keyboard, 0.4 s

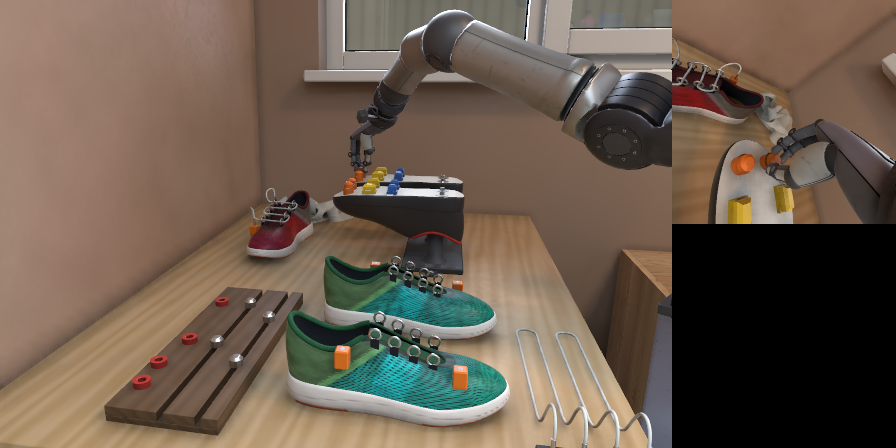R 59 212 1241, 0 100 0, -55 0 83, 9, tips 13 28 104, 21 51 105, 5 49 105, -8 36 46. Base. Camera 382, 0 27 96, 100 0 0

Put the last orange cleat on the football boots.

> z7 thumb -2 -13 3 index 2 11 2 middle 0 7 2
